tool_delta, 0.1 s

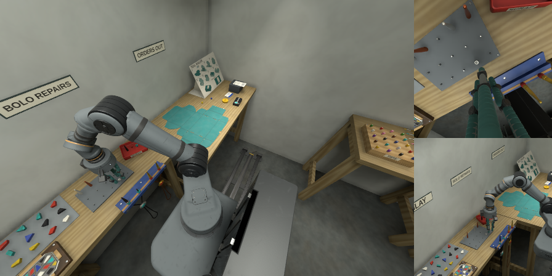R -460 682 320, -2 100 1, 34 0 94, 28. Base. Camera 1598, 0 75 66, 100 0 0

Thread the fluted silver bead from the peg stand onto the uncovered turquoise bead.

R528504514499498500500 B500500500
